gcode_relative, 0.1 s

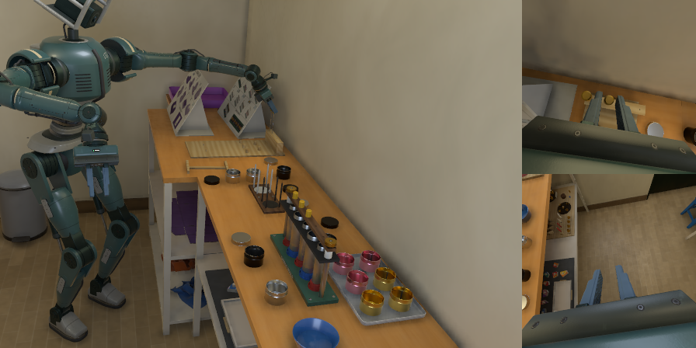R 590 -488 230, 42 -40 -82, -67 -74 1, 25. L 579 664 183, 42 39 -82, 67 -75 -1, 24. Base. Camera 1413 -1327 830, -36 83 -41, 90 44 9

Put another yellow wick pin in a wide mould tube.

T2 G91 G1 X0.0 Y0.0 Z0.0 A0.0 B0.0 C0.0 S0.5
